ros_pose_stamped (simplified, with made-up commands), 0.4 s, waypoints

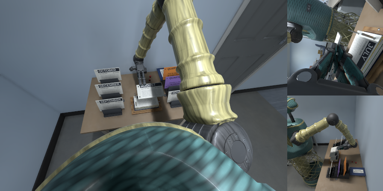R 555 -282 932, -90 35 -27, 25 -9 -96, 4. Base. Head -30 54. Camera 114 -37 1477, 51 -29 -81, -50 -87 0
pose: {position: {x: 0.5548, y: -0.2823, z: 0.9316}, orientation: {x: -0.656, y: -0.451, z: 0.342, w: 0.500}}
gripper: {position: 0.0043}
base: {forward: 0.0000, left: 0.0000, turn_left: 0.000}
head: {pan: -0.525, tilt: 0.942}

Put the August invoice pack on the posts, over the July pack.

pose: {position: {x: 0.5609, y: -0.2536, z: 0.8825}, orientation: {x: -0.605, y: -0.413, z: 0.384, w: 0.562}}
gripper: {position: 0.0000}
base: {forward: 0.0008, left: 0.0001, turn_left: 0.000}
